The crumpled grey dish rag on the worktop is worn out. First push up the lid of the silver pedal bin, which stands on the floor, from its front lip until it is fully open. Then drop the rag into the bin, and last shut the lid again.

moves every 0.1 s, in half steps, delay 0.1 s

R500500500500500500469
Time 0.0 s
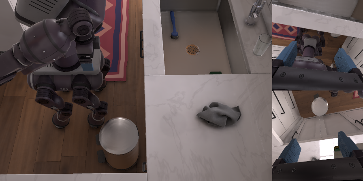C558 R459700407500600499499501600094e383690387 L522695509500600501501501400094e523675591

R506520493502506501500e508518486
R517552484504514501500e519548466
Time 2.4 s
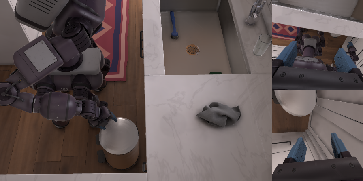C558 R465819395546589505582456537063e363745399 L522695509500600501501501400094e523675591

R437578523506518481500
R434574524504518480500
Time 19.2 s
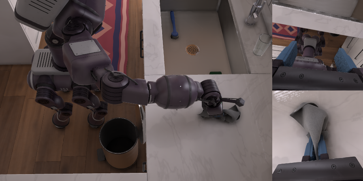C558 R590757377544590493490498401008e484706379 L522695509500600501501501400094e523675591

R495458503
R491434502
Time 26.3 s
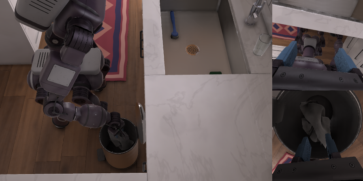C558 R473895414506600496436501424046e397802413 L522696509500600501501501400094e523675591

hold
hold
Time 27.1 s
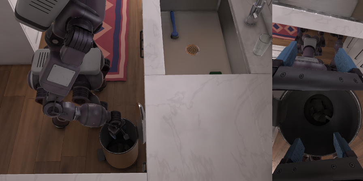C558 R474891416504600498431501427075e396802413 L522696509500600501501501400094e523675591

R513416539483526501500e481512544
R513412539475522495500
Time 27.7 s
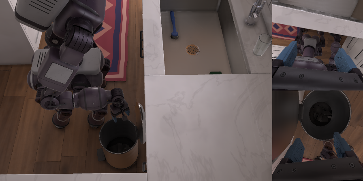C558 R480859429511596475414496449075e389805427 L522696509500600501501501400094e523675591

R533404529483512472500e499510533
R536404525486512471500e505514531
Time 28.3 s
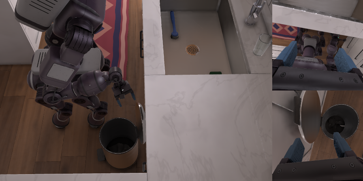C558 R490833436534584459410516459075e391809435 L522696509500600501501501400094e523675591

R526498491496504484500
R514502496
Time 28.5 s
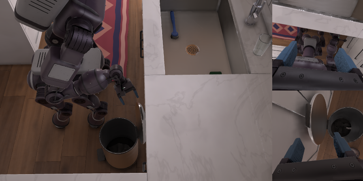C558 R494829435541580456411523461075e393810436 L522695509500600501501501400094e523675591

hold
hold
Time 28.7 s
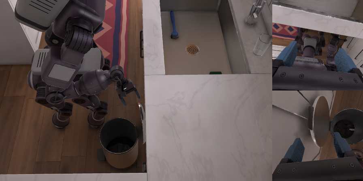C558 R496830435542579455411525461075e393810436 L522696509500600501501501400094e523675591

hold
R515522484500500500494
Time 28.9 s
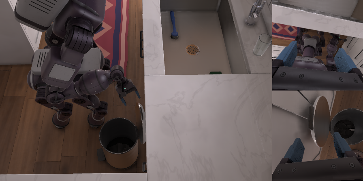C558 R496829435542579455411525461075e393810436 L522695509500600501501501400094e523675591

R532544468
R539552461
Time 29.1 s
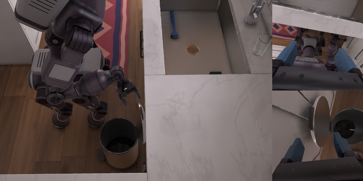C558 R497831434542579455412525461075e394810435 L522695509500600501501501400094e523675591

R534550464499498498500
R528546471
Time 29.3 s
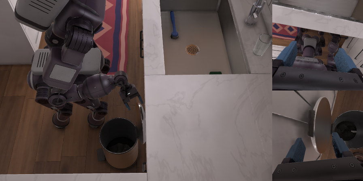C558 R502837429542579455411525461069e397811433 L522696509500600501501501400094e523675591

R518540474500500500500
R493526481506506495500
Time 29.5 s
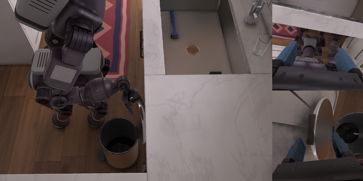C558 R505843425543578455412526460069e400812430 L522695509500600501501501400094e523675591

R463514485514512489500e451482517
R434514484519514487500e422464523
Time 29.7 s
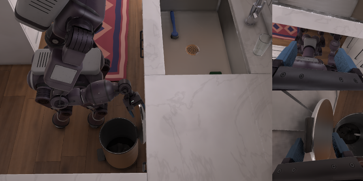C558 R505846424544578456412528462069e399811430 L522696509500600501501501400094e523675591

R420520480524514484500e408448521
R411526476528514483500e405434511
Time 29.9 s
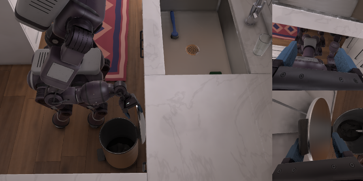C558 R496847422546579460412537471069e385804434 L522695509500600501501501400094e523675591

R408534473527512485500
R408546473527506487500
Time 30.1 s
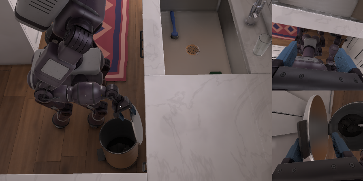C558 R489849420549580465413544477069e380800434 L522695509500600501501501400094e523675591

R411552476526502489500
R416558479524500488500
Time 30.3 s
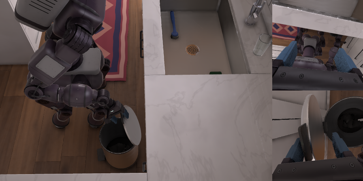C558 R479854417553580472415551484069e371792433 L522696509500600501501501400094e523675591

R422564481522496488500
R428570483520494489500
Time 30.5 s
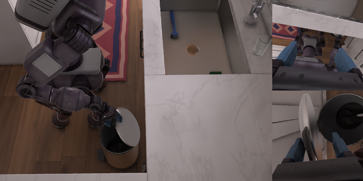C558 R470860415557580480418556489069e366784430 L522695509500600501501501400094e523675591

R434574483520492489500
R442580485518488489500
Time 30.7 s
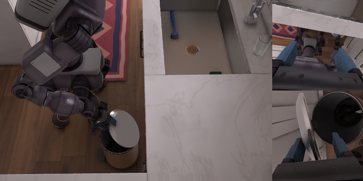C558 R462867413561579487420560492069e364779425 L522695509500600501501501400094e523675591

R450584487514486488500
R464580489512488489500
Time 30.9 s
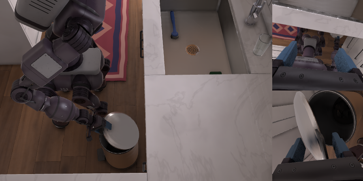C558 R455876411564576495424564493069e366777417 L522695509500600501501501400094e523675591

R471572491509490490500
R479564494507490492500
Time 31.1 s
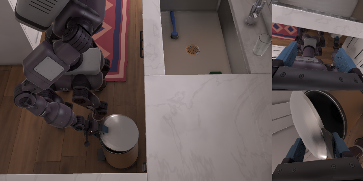C558 R451885410568573502427568493069e371779412 L522696509500600501501501400094e523675591

R483556495504490495500
R483542495502492494500
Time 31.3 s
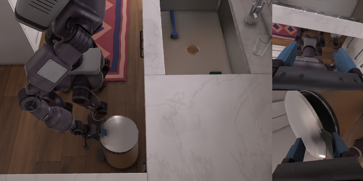C558 R448892409570571507430571492069e375782410 L522695509500600501501501400094e523675591

R476528495502494494500
R464498495501496498500
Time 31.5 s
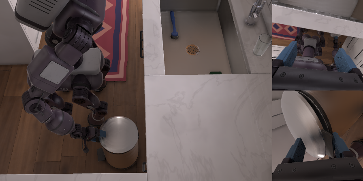C558 R446897409572569510432572490069e378785409 L522695509500600501501501400094e523675591

R452468494e472458488
R442446491
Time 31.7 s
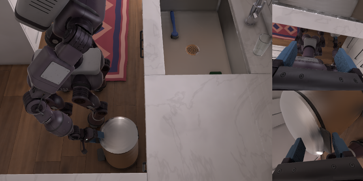C558 R443898408573568511433573489069e378785409 L522696509500600501501501400094e523675591

R442434491
R450422493
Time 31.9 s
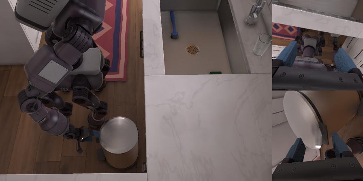C558 R437892407572568511433573489069e374778407 L522695509500600501501501400094e523675591

R460412494
R466404494
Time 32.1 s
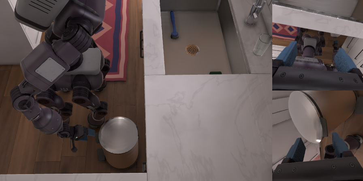C558 R431884406572569511432573489069e368770406 L522696509500600501501501400094e523675591

R470404497
R475416499
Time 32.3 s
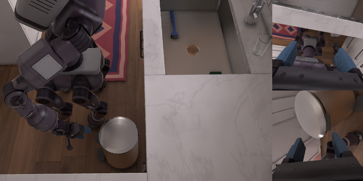C558 R427873405572569511432573489069e364760406 L522695509500600501501501400094e523675591

R482436497
R490464497
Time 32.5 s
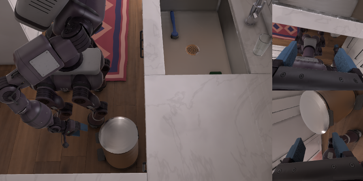C558 R423862405572569511432573489069e359748406 L522695509500600501501501400094e523675591

hold
R500500500502500499500
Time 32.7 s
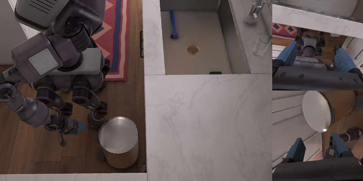C558 R423859405572569511432573489069e359746406 L522696509500600501501501400094e523675591

hold
hold
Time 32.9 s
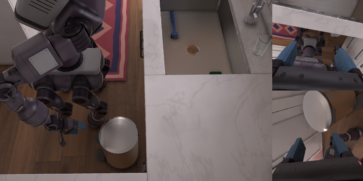C558 R423859405572568511433573489069e359746405 L522696509500600501501501400094e523675591

hold
hold
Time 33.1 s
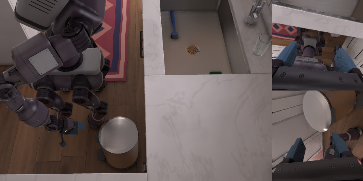C558 R423859405572568512433573489069e359746405 L522696509500600501501501400094e523675591

hold
hold
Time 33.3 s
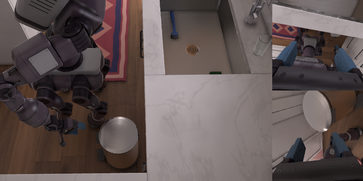C558 R423859405572568512433573490069e359746405 L522695509500600501501501400094e523675591

hold
hold
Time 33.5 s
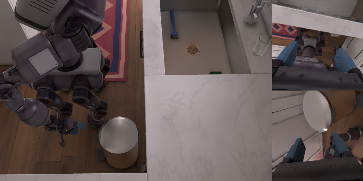C558 R423859405572568512433573490069e359746405 L522695509500600501501501400094e523675591

hold
hold
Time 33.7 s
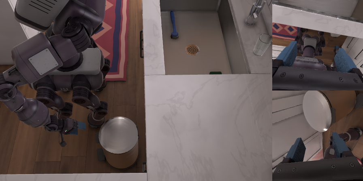C558 R423859405572568512433573490069e359746405 L522695509500600501501501400094e523675591

done
